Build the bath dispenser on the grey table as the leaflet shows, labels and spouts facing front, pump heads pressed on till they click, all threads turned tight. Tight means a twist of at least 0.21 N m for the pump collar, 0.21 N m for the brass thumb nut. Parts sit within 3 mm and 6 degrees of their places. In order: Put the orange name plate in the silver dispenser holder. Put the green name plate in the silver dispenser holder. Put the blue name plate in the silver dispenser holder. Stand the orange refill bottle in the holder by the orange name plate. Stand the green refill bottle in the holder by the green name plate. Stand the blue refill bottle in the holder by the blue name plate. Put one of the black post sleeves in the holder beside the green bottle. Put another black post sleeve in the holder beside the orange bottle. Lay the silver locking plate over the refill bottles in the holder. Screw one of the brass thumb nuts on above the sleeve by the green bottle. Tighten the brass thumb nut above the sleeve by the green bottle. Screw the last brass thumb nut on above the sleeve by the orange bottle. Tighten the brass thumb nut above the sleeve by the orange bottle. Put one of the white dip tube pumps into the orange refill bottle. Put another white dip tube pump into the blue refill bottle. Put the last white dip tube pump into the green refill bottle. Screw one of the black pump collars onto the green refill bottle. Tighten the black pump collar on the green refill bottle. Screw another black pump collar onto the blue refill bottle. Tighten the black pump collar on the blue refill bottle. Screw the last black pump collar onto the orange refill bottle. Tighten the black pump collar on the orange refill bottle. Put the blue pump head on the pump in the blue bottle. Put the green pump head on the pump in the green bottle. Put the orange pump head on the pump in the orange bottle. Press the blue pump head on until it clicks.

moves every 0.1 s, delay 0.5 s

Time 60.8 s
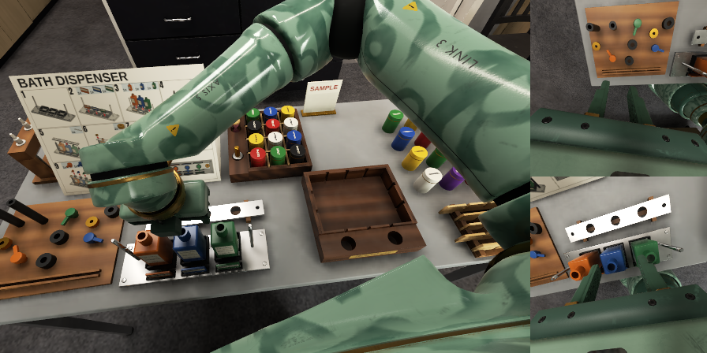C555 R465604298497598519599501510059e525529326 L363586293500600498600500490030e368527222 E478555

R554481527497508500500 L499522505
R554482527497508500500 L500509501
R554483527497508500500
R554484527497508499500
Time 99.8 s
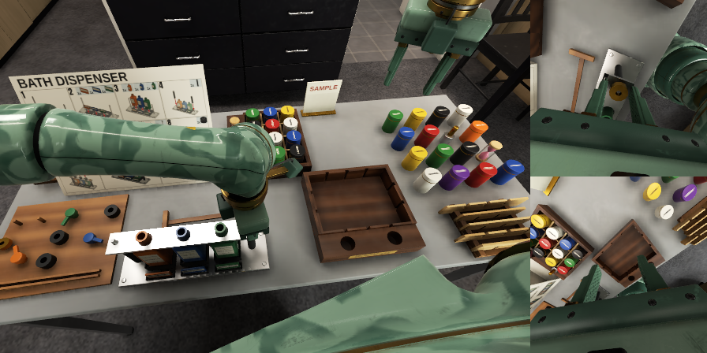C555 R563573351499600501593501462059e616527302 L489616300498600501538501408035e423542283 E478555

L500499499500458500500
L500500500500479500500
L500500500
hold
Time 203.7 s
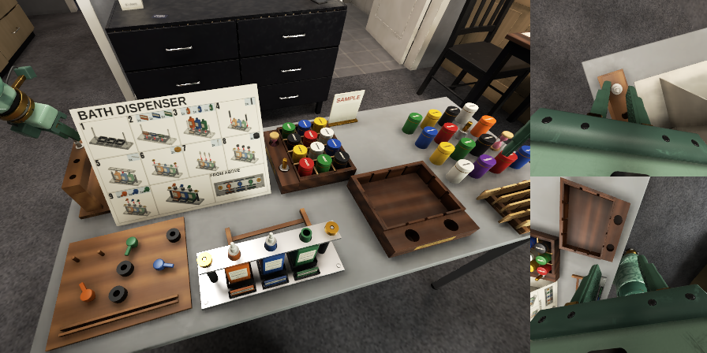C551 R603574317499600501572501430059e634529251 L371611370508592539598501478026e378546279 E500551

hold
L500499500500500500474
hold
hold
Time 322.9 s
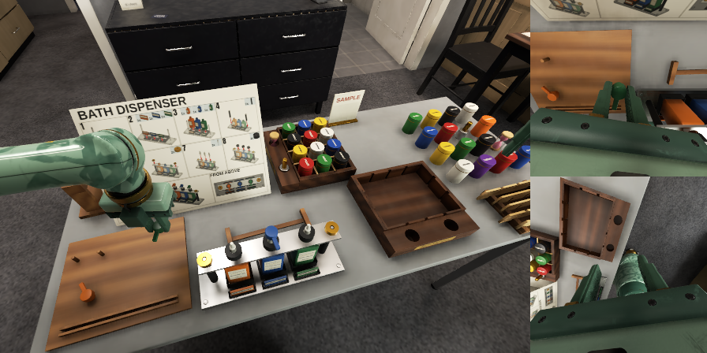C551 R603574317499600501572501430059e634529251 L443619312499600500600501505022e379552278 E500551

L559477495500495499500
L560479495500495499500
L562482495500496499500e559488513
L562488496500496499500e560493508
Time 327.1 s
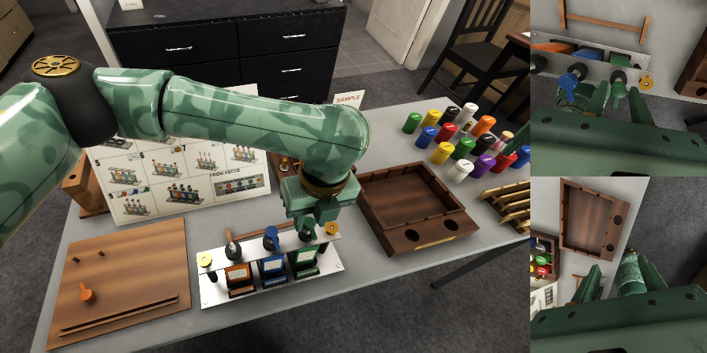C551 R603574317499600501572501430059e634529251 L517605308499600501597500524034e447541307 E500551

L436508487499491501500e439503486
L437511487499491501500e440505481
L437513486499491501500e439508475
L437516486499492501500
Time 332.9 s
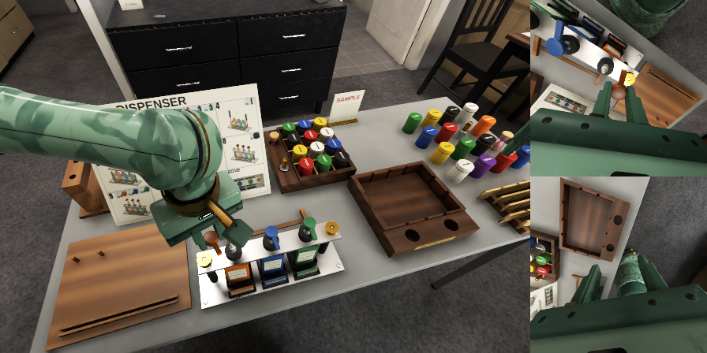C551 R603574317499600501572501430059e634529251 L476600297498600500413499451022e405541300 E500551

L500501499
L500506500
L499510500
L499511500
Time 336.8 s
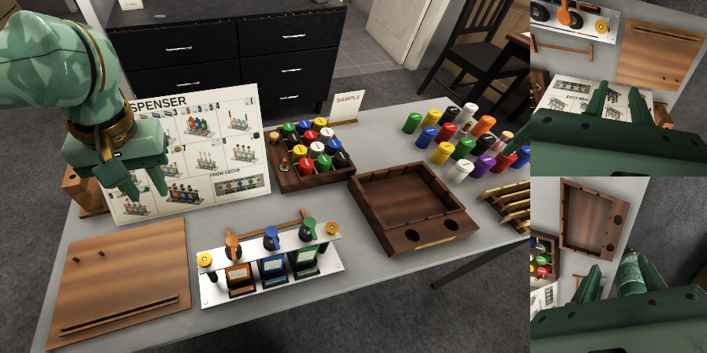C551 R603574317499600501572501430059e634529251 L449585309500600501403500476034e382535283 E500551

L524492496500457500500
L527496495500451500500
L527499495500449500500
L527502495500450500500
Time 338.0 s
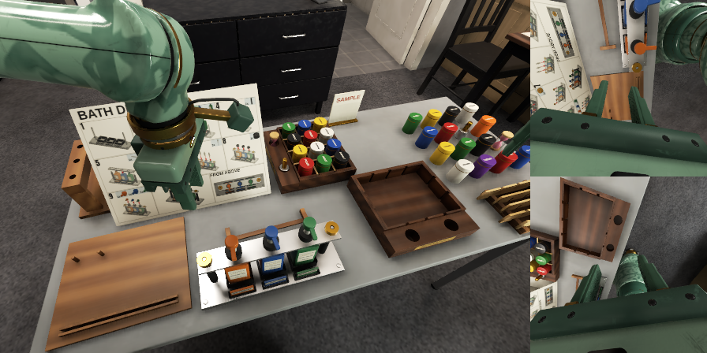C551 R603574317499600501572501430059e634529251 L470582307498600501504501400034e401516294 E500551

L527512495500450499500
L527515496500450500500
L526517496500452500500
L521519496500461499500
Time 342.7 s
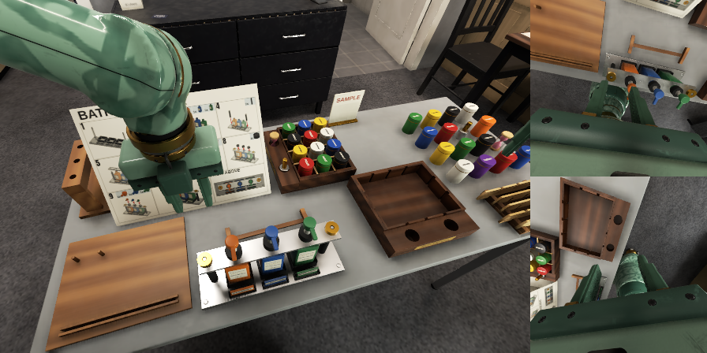C551 R603574317499600501572501430059e634529251 L469584304500600500596500527035e407497287 E500551

hold
hold
hold
hold
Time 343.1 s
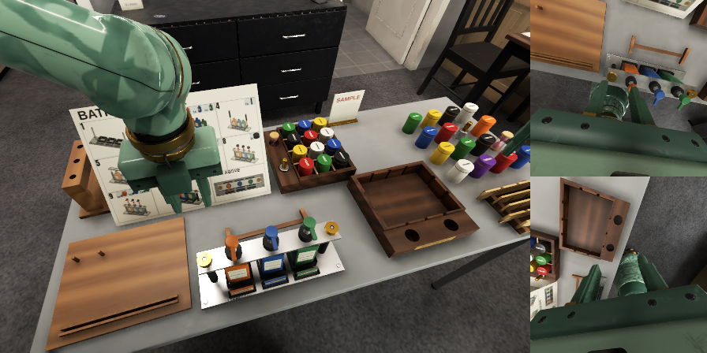C551 R603574317499600501572501430059e634529251 L469584304499600500596500527035e407497287 E500551

hold
hold
hold
hold
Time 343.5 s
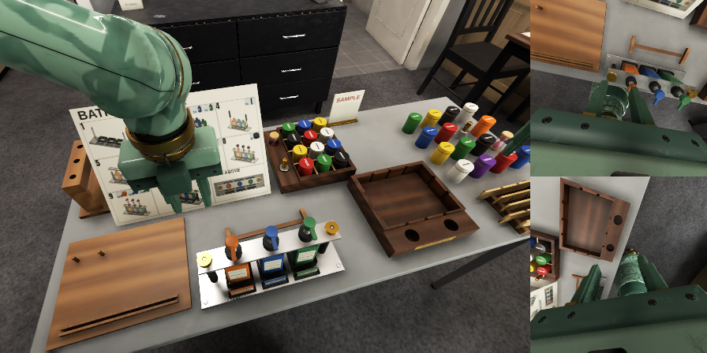C551 R603574317499600501572501430059e634529251 L469584304499600500596501527035e407497287 E500551

hold
hold
hold
hold
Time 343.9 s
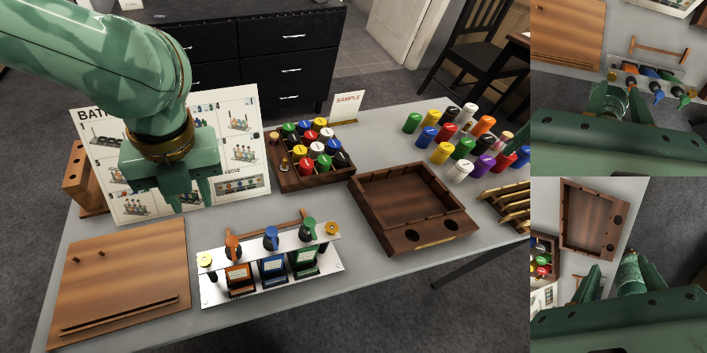C551 R603574317499600501572501430059e634529251 L469584304499600500596501527035e407497287 E500551

done
